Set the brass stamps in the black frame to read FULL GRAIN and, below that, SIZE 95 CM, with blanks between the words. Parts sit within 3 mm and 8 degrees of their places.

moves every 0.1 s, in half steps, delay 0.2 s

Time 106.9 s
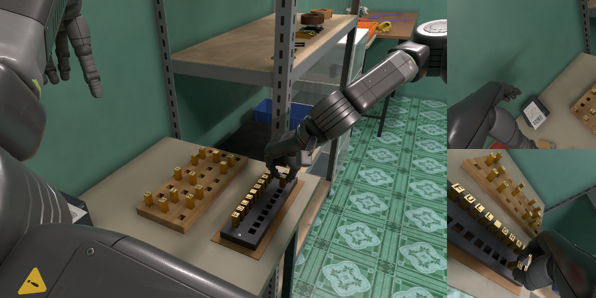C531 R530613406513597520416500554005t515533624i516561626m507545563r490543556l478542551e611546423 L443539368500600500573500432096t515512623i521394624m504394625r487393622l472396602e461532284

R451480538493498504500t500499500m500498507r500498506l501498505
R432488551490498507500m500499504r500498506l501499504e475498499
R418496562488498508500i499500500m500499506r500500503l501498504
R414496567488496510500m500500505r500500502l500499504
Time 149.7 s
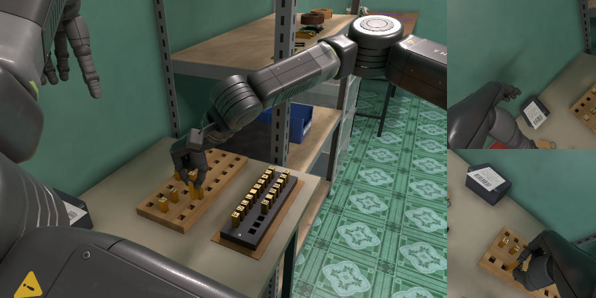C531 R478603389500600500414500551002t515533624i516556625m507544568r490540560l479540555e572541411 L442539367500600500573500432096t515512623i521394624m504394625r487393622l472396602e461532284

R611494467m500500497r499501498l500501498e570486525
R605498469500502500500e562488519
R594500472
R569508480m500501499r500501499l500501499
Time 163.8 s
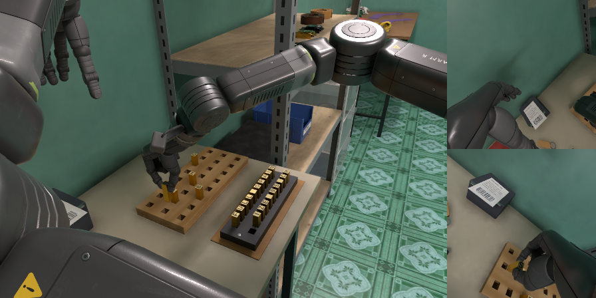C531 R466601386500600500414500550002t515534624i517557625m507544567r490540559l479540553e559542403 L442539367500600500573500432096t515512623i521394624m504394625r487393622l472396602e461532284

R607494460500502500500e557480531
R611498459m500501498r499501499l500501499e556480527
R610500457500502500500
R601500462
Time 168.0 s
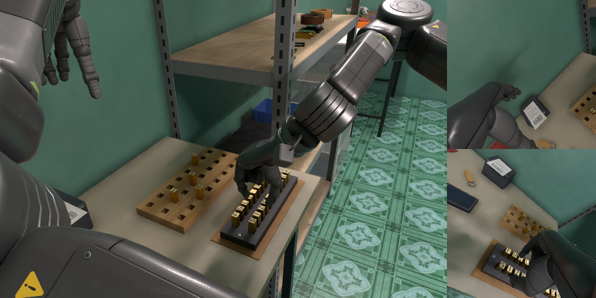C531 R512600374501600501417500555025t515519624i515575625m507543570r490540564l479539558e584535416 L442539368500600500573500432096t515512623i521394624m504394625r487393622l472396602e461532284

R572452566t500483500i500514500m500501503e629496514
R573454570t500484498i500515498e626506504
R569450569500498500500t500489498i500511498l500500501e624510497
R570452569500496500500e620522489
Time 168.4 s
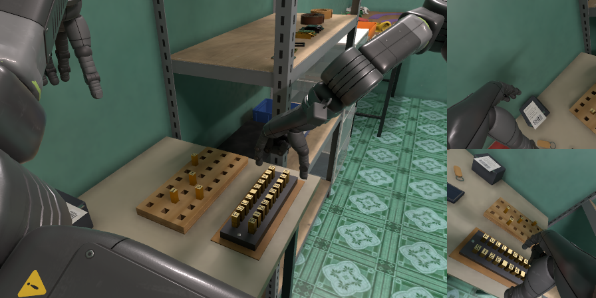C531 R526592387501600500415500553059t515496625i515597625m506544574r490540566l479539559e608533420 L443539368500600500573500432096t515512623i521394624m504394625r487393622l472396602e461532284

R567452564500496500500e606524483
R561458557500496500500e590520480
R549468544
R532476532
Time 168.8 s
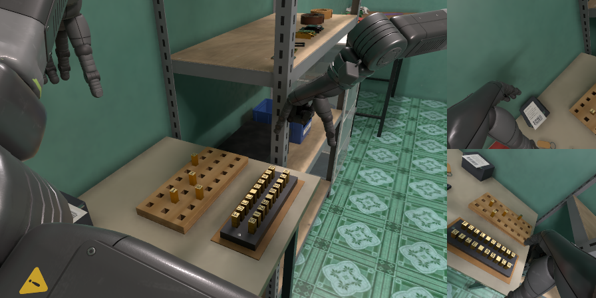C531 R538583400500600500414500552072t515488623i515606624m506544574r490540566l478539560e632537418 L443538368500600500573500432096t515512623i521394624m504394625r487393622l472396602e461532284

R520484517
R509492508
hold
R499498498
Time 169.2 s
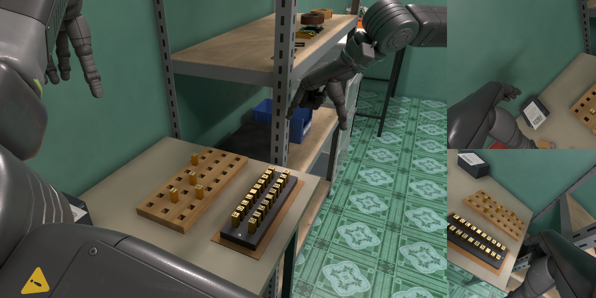C531 R545579407500600500414500551072t515488623i515606624m506544574r490540566l478539560e643540415 L443539368500600500573500432096t515512623i521394624m504394625r487393622l472396602e461532284

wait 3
R499498496
R498498494
hold
hold
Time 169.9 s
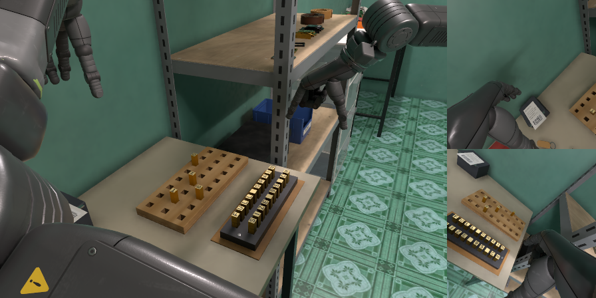C531 R545578408500600500414500551072t515488623i515606624m506544574r490540566l478539560e643540415 L443539368500600500573500432096t515512623i521394624m504394625r487393622l472396602e461532284

hold
hold
hold
hold
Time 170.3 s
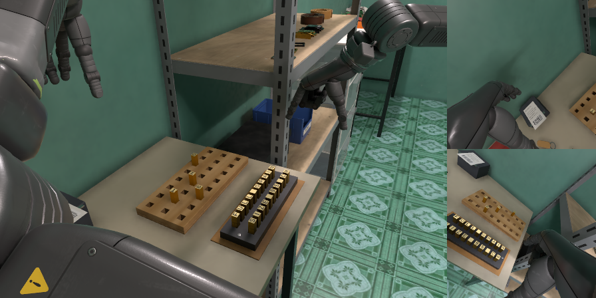C531 R545578407500600500414500551072t515488623i515606624m506544574r490540566l478539560e643540415 L443539368500600500573500432096t515512623i521394624m504394625r487393622l472396602e461532284

hold
hold
hold
hold
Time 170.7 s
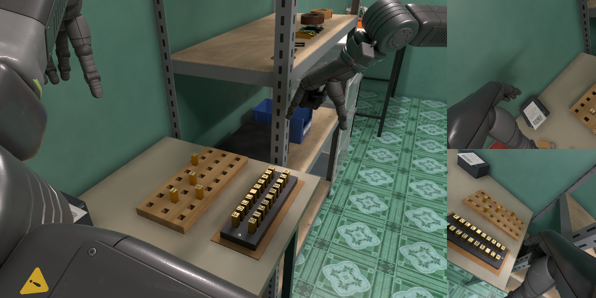C531 R545578407500600500414500551072t515488623i515606624m506544574r490540566l478539560e643540415 L443539368500600500573500432096t515512623i521394624m504394625r487393622l472396602e461532284

hold
hold
hold
hold
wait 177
done
